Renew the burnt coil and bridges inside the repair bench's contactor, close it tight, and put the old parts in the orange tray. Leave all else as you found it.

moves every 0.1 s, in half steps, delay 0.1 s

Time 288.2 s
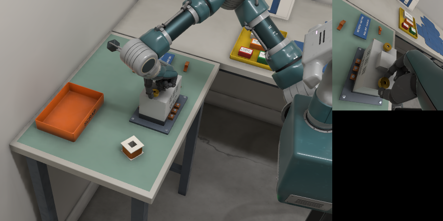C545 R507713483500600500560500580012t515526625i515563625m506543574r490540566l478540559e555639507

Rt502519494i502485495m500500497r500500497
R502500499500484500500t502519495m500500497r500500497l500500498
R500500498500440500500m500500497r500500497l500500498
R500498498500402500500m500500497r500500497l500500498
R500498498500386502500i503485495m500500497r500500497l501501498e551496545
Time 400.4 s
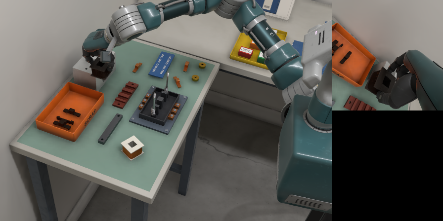C545 R463702496509597522407501537025t515518624i515573625m506545563r490543556l478541551e557652519

R428576500e444546467
R451596501e458550478
R471602502e470550489
R488596499e481544496
R497580497
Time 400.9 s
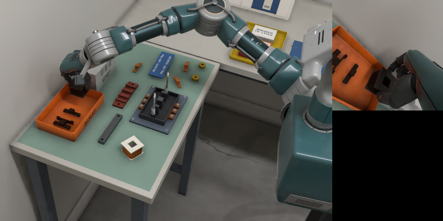C545 R449724497509597523407501536025t515518624i515573625m506545563r490543556l478541551e544662511

R499556498
R500534498
R502514499
hold
hold
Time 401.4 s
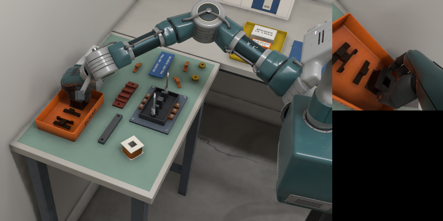C545 R448735496509597523407500536025t515519624i515573625m506545563r490543556l478541551e542669511

R502502499t500519496i502481495
Rt500508499i501492499
Rt500499500i500501500
hold
Rt500499500i500502500
Rt500498500i500502500
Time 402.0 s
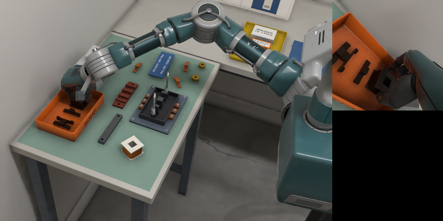C545 R448735497509597523407500536028t515516624i515575625m506545563r490543556l478541551e542669511

Rt500496500i500503500
Rt500492500i500509500m500499505r500498504l500500503
Ri500509500m500500506r500499504l500499503
Rm500500506r500498507l501498506
Rm500500506l501499503
Rm500499505r500500504l500500503
